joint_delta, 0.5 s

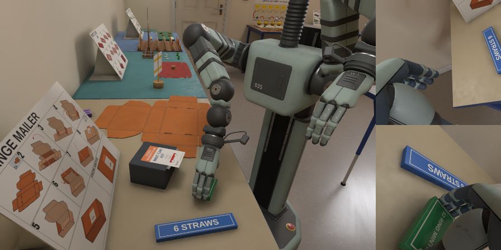R joints 113 -5 56 89 39 12 -23, 518 107 827, 2 1 -100, 87 49 2, 73, tips 12 -4 104, 17 82 105, 3 82 105, -10 83 102. L joints 170 -19 -51 122 -51 -23 -7, 420 307 1082, 0 0 -100, -100 0 0, 81, tips 13 10 103, 18 -89 104, 3 -89 105, -11 -90 102. Torso joints 642. Base. Camera 906 445 1318, -58 -65 -50, -76 65 4

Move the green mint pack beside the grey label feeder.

R482493487493488514496504t500498501i500503500m500502500r500502500 B500500500
